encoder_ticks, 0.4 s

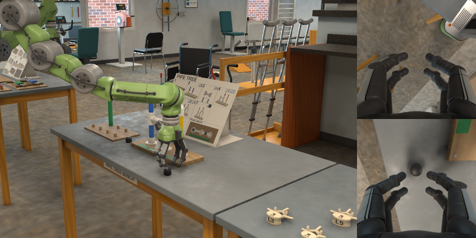R joints 51 32 19 37 147 106 97, 423 -622 900, 0 1 -100, 100 -4 0, 40, tips 18 -28 146, 18 28 146, -18 27 146, -18 -27 147. L joints 32 18 82 18 72 -162 68, 507 459 1187, 0 0 -100, -88 -47 0, 33, tips 18 25 146, 18 -25 147, -18 -24 147, -18 24 147. Torso joints 839. Base. Camera -532 -1754 1467, 64 73 -26, 75 -66 0
2632,2414,2259,2463,3718,3251,3154,40,18,-28,146,18,28,146,-18,27,146,-18,-27,147,2410,2251,2979,2252,2872,208,2825,33,18,25,146,18,-25,147,-18,-24,147,-18,24,147,839,0,0,2048

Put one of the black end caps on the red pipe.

2632,2416,2251,2463,3724,3239,3162,40,18,-28,146,18,28,146,-18,27,146,-18,-27,147,2410,2252,2979,2252,2872,208,2825,33,18,25,146,18,-25,147,-18,-24,147,-18,24,147,839,0,0,2048
